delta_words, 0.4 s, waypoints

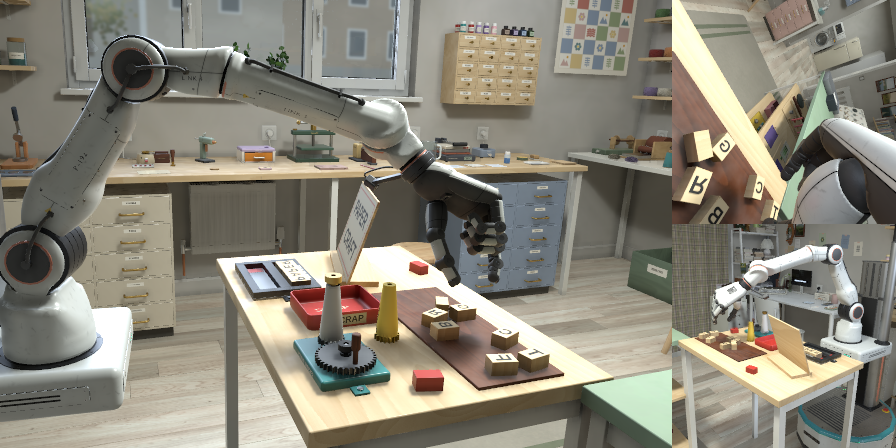R 245 313 945, 16 85 -50, 94 3 35, 35, tips 21 28 176, 21 106 178, 9 62 105, -14 57 94, -30 55 85. Camera 435, 1 24 97, 100 -3 0

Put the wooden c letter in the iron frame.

R right 42 down 20 near 22 tipnear 2 ccw 18 tipright 2t500500500i500500500m500499499r500500500l500500500
